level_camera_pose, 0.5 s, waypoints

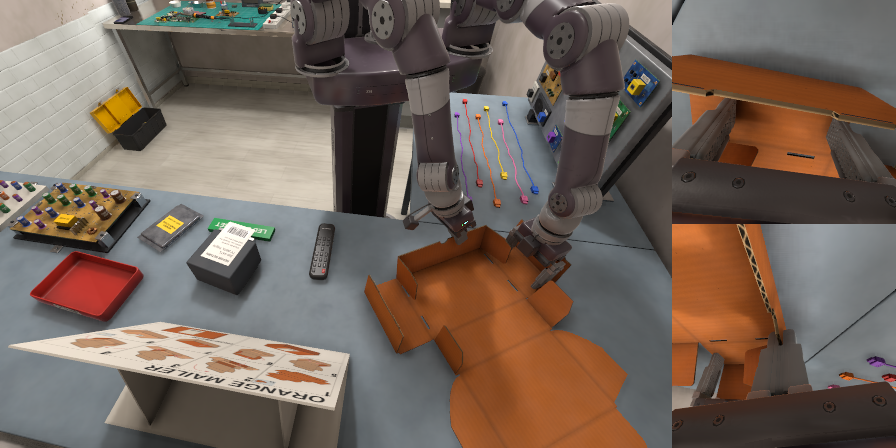R 286 589 477, 44 90 4, -37 15 92, 2. L 438 640 427, -1 100 1, 38 1 -93, 94. Base. Camera 659, -1 75 66, 100 2 0
R572647369544590504463515592002 L610660357499600501538501407094 B500500500

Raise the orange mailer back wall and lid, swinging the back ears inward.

R573648376541590514467501594000 L608641352500600501538501408094
